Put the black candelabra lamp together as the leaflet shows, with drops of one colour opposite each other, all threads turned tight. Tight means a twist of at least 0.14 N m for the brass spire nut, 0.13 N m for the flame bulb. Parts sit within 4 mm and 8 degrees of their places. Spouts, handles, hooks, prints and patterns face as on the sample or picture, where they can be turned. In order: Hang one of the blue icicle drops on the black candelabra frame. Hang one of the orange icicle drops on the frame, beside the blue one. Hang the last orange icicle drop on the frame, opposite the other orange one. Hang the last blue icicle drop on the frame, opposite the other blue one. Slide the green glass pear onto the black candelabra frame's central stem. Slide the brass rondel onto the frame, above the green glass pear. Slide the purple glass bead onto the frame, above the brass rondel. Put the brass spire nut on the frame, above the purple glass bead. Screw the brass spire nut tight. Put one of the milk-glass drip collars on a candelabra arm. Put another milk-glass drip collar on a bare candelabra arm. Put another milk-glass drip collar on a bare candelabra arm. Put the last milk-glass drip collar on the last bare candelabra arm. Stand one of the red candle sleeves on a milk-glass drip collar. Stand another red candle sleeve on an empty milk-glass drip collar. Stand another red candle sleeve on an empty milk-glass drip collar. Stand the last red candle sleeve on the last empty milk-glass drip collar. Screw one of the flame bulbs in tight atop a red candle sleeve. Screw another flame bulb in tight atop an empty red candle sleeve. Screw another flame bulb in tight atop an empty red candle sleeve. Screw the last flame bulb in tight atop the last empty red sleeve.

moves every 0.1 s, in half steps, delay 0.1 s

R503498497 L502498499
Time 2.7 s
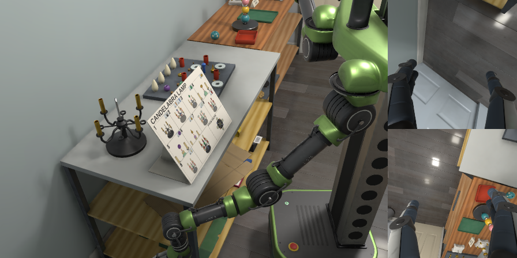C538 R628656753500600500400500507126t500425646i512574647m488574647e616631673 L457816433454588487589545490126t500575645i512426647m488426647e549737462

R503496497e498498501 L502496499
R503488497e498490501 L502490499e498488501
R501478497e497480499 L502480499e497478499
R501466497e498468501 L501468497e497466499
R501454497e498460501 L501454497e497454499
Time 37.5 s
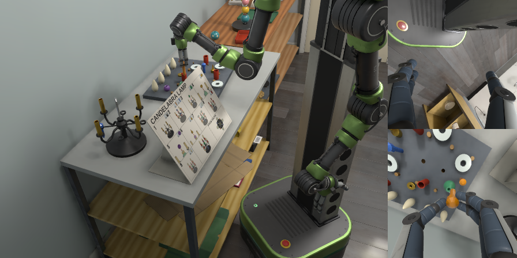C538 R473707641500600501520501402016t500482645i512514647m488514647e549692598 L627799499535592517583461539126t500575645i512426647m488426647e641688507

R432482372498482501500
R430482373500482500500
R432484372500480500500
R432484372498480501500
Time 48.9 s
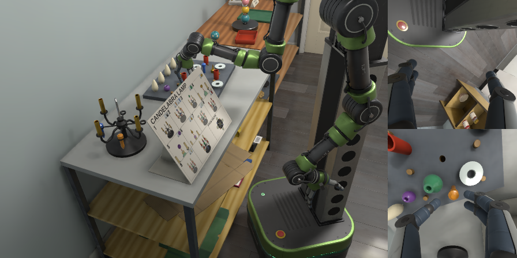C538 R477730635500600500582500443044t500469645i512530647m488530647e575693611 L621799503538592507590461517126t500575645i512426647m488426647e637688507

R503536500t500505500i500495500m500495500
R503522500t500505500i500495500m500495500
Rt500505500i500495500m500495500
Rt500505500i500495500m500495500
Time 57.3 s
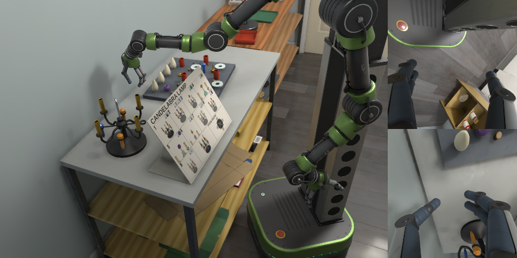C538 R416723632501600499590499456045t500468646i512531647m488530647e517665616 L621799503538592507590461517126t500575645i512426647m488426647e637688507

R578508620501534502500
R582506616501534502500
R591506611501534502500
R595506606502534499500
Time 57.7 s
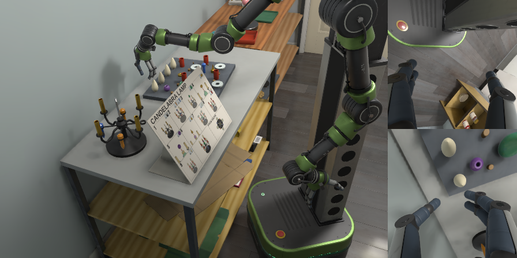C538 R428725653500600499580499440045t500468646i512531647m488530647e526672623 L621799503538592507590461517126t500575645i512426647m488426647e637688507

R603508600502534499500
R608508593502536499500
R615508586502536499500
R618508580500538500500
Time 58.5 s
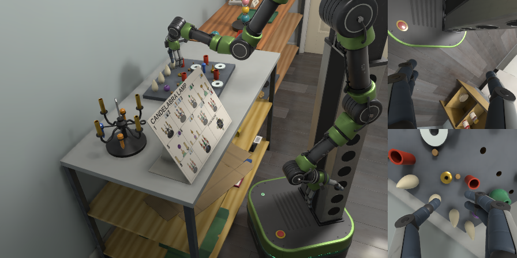C538 R464728683499600499548500412045t500468646i512531647m488530647e548684628 L621799503538592507590461517126t500575645i512426647m488426647e637688507

R636506541502542499500
R634506535502540499500
R619506529502536499500
R596506522502528499500
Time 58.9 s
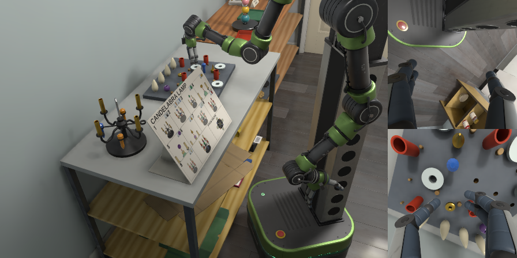C538 R486729691499600500526500404045t500468646i512531647m488530647e561689626 L621799503538592507590461517126t500575645i512426647m488426647e637688507

R560502512500518500500
R529500505
hold
hold
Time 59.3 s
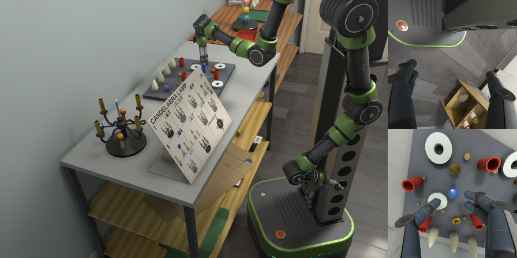C538 R498730694499600500514500401045t500468646i512531647m488530647e567691623 L621799503538592507590461517126t500575645i512426647m488426647e637688507

hold
hold
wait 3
R500518497t500505500i500495500m500495500
R502538496500500497500
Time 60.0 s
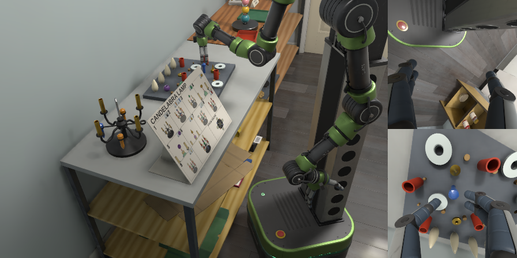C538 R498730694500600500514500401045t500468646i512531647m488530647e567691623 L621799503538592507590461517126t500575645i512426647m488426647e637688507

R502544496t500505500i500495500m500495500
R503536498t500505500i500495500m500495500
R502520499t500505500i500495500m500495500
Rt500505500i500495500m500495500
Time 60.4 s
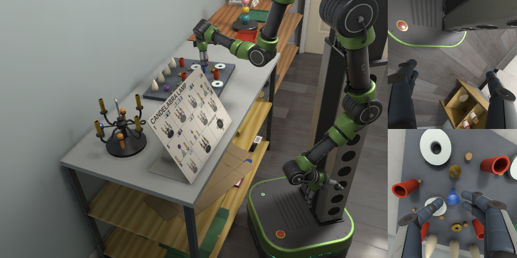C538 R498737694501600500514500401032t500475646i512524646m488524646e567691623 L621799503538592507590461517126t500575645i512426647m488426647e637688507

R502502499t500505500i500495500m500495500
Rt500505500i500495500m500495500
Rt500505500i500495500m500495500
Rt500505500i500495500m500495500
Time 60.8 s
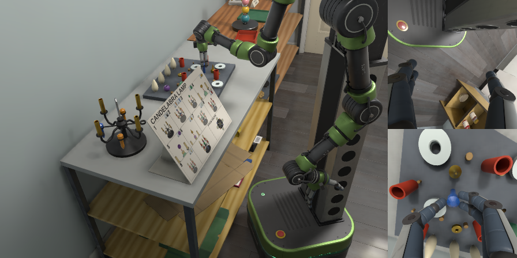C538 R498738694501600500514500401022t500480646i512519647m488519647e568691623 L621799503538592507590461517126t500575645i512426647m488426647e637688507

Rt500501500i500499500m500495500
Rt500502499i500499499m500499499
Rt500506497i500496498m500497498
Rt500510496i500493498m500495498
Rt500508497i500494498
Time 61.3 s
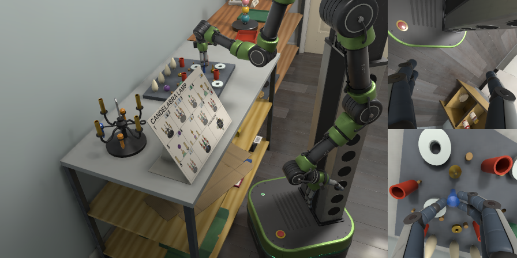C538 R499738694501600500514500401018t500482646i512517646m488516646e568691623 L621799503538592507590461517126t500575645i512426647m488426647e637688507

Rt500506498
R502492499t500506498
R502480499
R502466499
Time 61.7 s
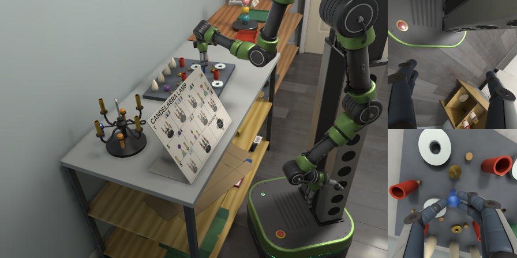C538 R499737693501600500514500401016t500483645i512517646m488516646e568691623 L621799503538592507590461517126t500575645i512426647m488426647e637688507

R502454499t500507498i500494498m500494498
R495446484i500493498
R480440455500496500500
R463444423500494500500
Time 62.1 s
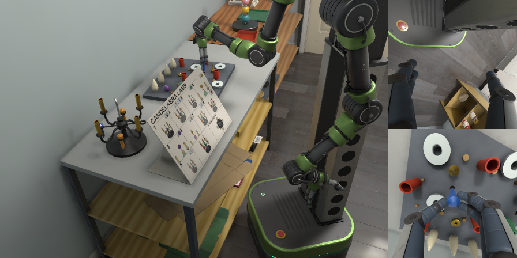C538 R498730692501600500514500401016t500483645i512517646m488516646e567691623 L621799503538592507590461517126t500575645i512426647m488426647e637688507

R451456394500490500500t500508497
R442466380498490501500
R440472374498488501500i500493498m500493498
R440472374498488501500t500509497i500492497
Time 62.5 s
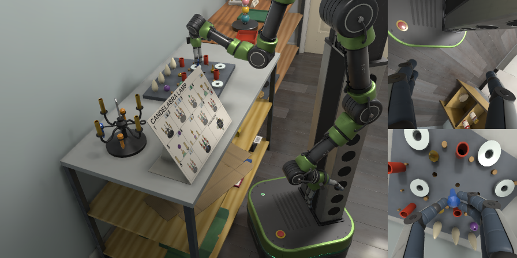C538 R490723676500600500519500402016t500484645i512517646m488516646e566691620 L621799503538592507590461517126t500575645i512426647m488426647e637688507

R442474373498488501500
R442474373498490501500m500493497
R441474371497490500500
R439474373499490498500
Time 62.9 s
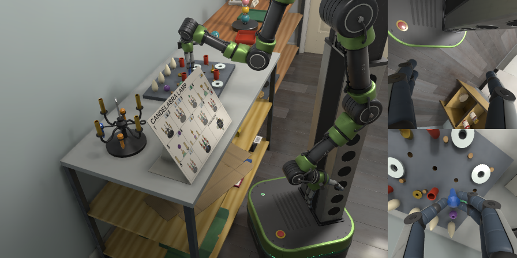C538 R479719655500600500525500403016t500484645i512517646m488516646e563691616 L621799503538592507590461517126t500575645i512426647m488426647e637688507

R439474373499488498500
R439472373498488501500
R442474373498488501500
R442472373498490501500
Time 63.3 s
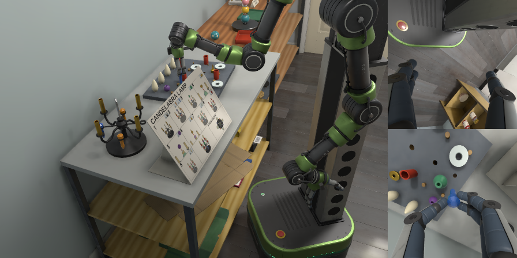C538 R469714633500600500531500405016t500484645i512517646m488516646e556689612 L621799503539592507590461517126t500575645i512426647m488426647e637688507

R442474373498490501500
R439472373498488501500
R440472374498488501500
R440472374498488501500
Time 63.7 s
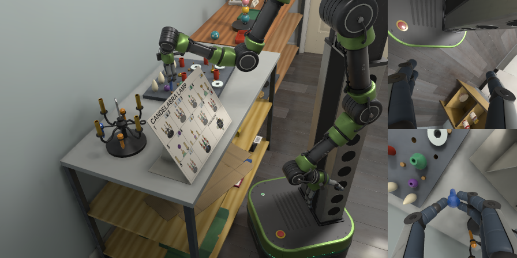C538 R459710612500600500537500407016t500484645i512517646m488516646e547686606 L621799503539592507590461517126t500575645i512426647m488426647e637688507

R442474373498490501500
R442474373497490500500
R442474373499488498500
R440472374500488500500
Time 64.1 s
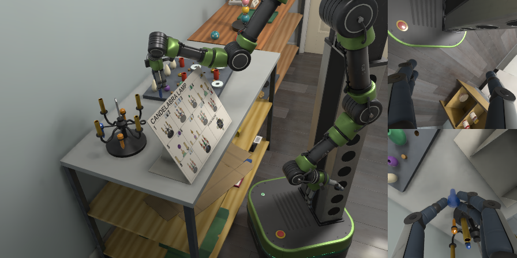C538 R448706591500600499543499410016t500484645i512517646m488516646e536679597 L621799503539592507590461517126t500575645i512426647m488426647e637688507

R440472374498488501500
R440474374498490501500
R440478374498490501500
R450496390498490501500
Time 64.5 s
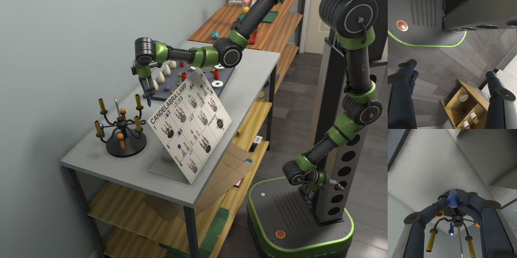C538 R438702570501600499549499413016t500484645i512517646m488516646e526669587 L621799503539592507590461517126t500575645i512426647m488426647e637688507

R464524421
R481538456
R494530482
hold
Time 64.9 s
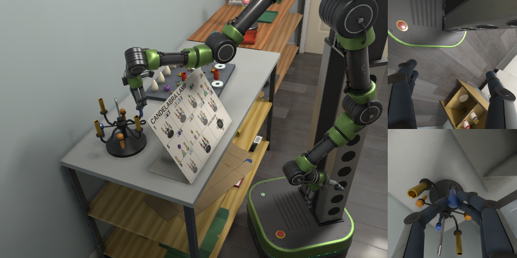C538 R432706557501600499552499415016t500484645i512517646m488516646e519659579 L621799503539592508590461517126t500575645i512426647m488426647e637688507

hold
hold
hold
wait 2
R502498503
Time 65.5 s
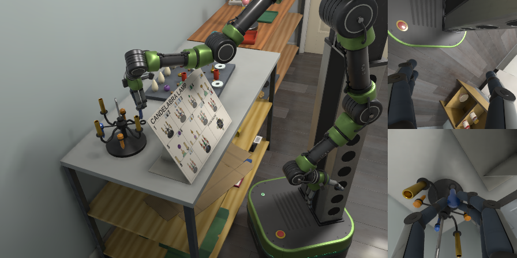C538 R432707556500600499552499415016t500484645i512517646m488516646e519659578 L621799503538592508590461517126t500575645i512426647m488426647e637688507

hold
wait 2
R501508502502498499500
R501516502500498497500
R503522500
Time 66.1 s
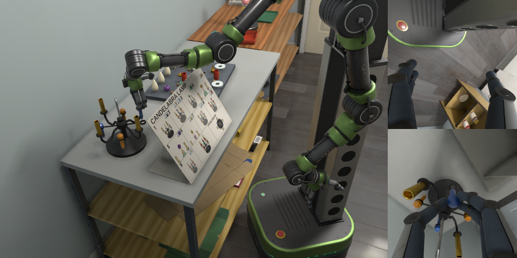C538 R432707557501600499552499415016t500484645i512517646m488516646e519659578 L621799503538592508590461517126t500575645i512426647m488426647e637688507

R503520500
R503520500
R501522502
R501534502
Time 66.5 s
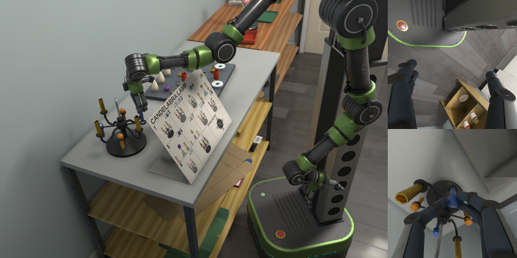C538 R432711557502600499553498415016t500484645i512517646m488516646e519659578 L621799503538592508590461517126t500575645i512426647m488426647e637688507

R501546502
R501556502
R503558500
R503548500
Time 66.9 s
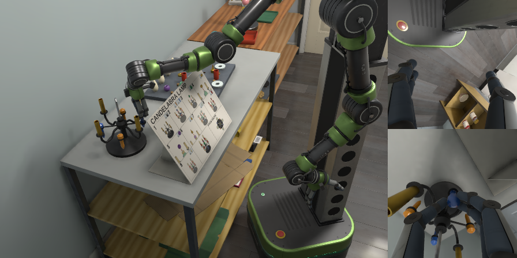C538 R432719557502600499553498415016t500484645i512517646m488516646e518659578 L621799503538592508590461517126t500575645i512426647m488426647e637688507

R503534500
R501518502
hold
hold
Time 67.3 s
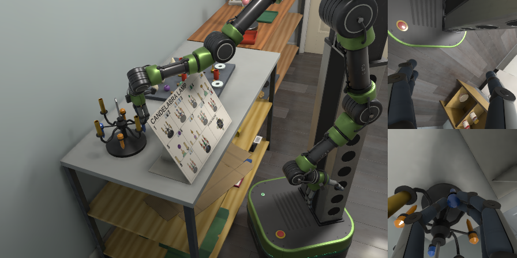C538 R432725557502600499553498415016t500484645i512517646m488516646e518658578 L621799503538592508590461517126t500575645i512426647m488426647e637688507

hold
Rt500506498i500494498m500495498
Rt500502499i500498499m500498499
Rt500499500i500501500m500501500
Rt500498500i500502500m500502500
Rt500497500i500503500m500503500
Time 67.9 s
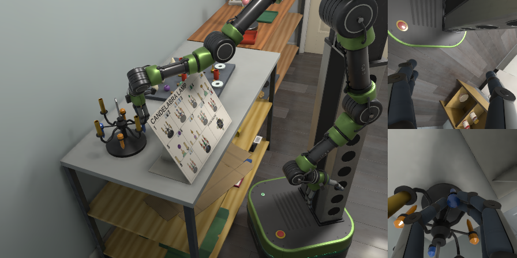C538 R432725557502600499553498415017t500483645i512517646m488516646e518658578 L621799503538592508590461517126t500575645i512426647m488426647e637688507

Rt500496500i500504500m500504500
Rt500488500i500512500m500513500
Rt500480500i500519500m500520500
Rt500477500i500522500m500523500
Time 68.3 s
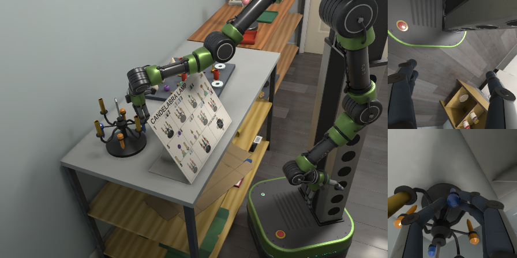C538 R432725557502600499553498415028t500477645i512523646m488522646e518658578 L621799503538592508590461517126t500575645i512426647m488426647e637688507

Rm500516500
hold
hold
R504494502
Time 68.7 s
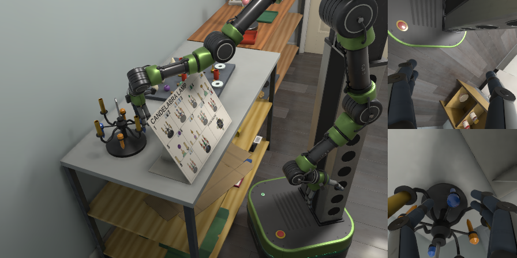C538 R432725557502600499553498415071t500455645i512543647m488543646e518658578 L621799503538592508590461517126t500575645i512426647m488426647e637688507

R504470502
R504440502
R506408508
R510388520502500499500
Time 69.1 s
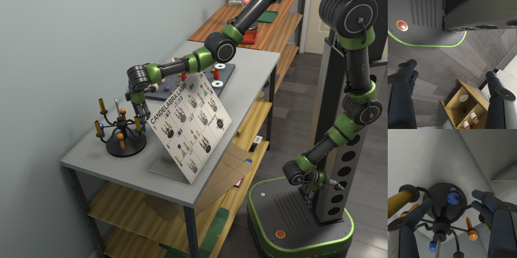C538 R432721557502600499553498415073t500454645i512544646m488544646e519659579 L621799503538592508590461517126t500575645i512426647m488426647e637688507

R519382541
R528392562
R539422589500500500500
R548456607
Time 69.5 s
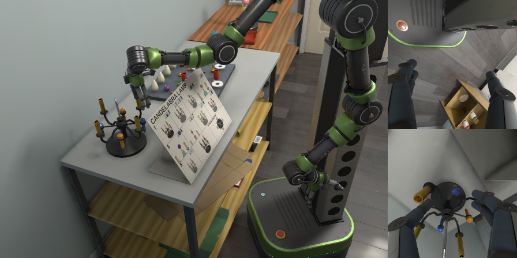C538 R433705561502600499553499415073t500454645i512544646m488544646e521662581 L621799503538592508590461517126t500575645i512426647m488426647e637688507

R552492619
R553518621
R552536619
R551544618501500502500
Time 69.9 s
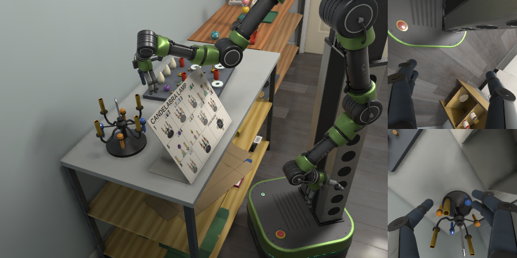C538 R442699580501600499553498415073t500454645i512544646m488544646e528672591 L621799503538592508590461517126t500575645i512426647m488426647e637688507

R552548616
R552550616
R551550615
R549550616
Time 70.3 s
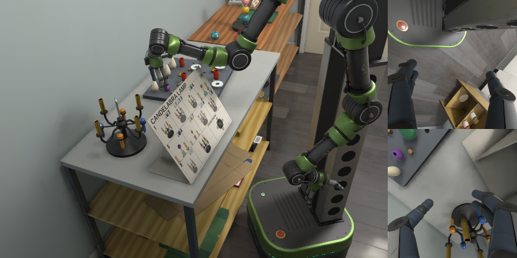C538 R449706597501600499553499415073t500454645i512544646m488544646e538681600 L621799503538592508590461517126t500575645i512426647m488426647e637688507

R549550616
R551550615
R551550615501500502500
R551550615
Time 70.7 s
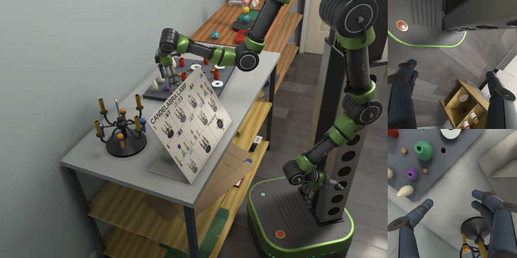C538 R458715619501600499553499415073t500454645i512544646m488544646e549687608 L621799503538592507590461517126t500575645i512426647m488426647e637688507

R551550615
R549550612
R541552592
R531550570
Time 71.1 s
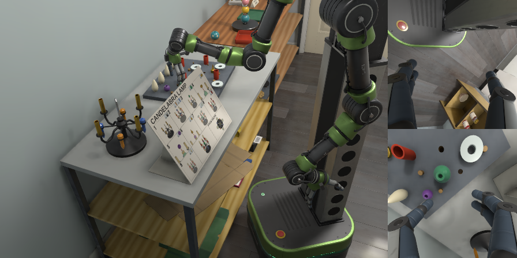C538 R466724638500600499553499415073t500454645i512544646m488544646e558690613 L621799503538592507590461517126t500575645i512426647m488426647e637688507

R521536540
hold
hold
hold
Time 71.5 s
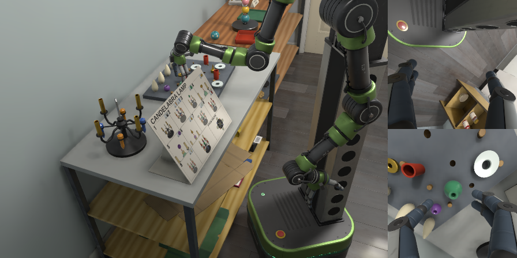C538 R470731647500600499553499415073t500454645i512544646m488544646e562691614 L621799503538592507590461517126t500575645i512426647m488426647e637688507

hold
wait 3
R500498497
hold
hold
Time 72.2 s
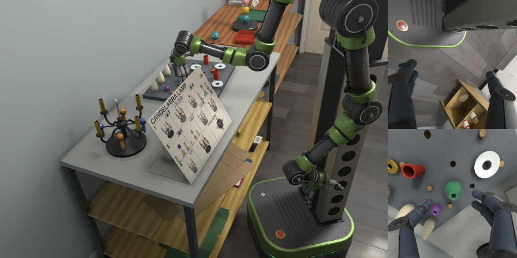C538 R470731647500600500553500415073t500454645i512544646m488544646e562691614 L621799503538592507590461517126t500575645i512426647m488426647e637688507

hold
hold
R504524499501502502500t500505500i500495500m500495500
R506548498
R506568498t500505500i500495500m500495500
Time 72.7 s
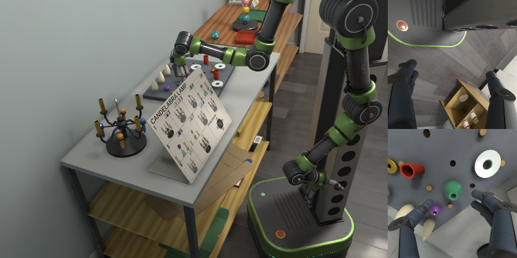C538 R470732647500600500553500415072t500455645i512544646m488544646e562691614 L621799503538592507590461517126t500575645i512426647m488426647e637688507

R504568499t500505500i500495500m500495500
R503556500t500505500i500495500m500495500
R503540500t500505500i500495500m500495500
R502522499t500505500i500495500m500495500
